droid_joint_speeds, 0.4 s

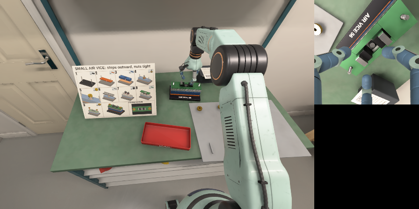R joints 4 51 55 0 70 -6, 654 -45 143, -1 0 -100, 100 4 -1, 56, tips 0 -36 147, 31 18 147, -32 19 147. Torso joints 315. Base. Head -5 52. Camera 44 204 700, 61 -5 -79, -9 -100 0

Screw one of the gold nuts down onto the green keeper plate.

[0.14, -0.45, 1.02, 0.02, -0.57, -1.79, 0.74, 0.000, 0.008, -0.003, -0.006, -0.004, -0.003, 0.007, -0.005, -0.003, 0.000, 0.000, 0.000, 0.000, 0.00, 0.00]
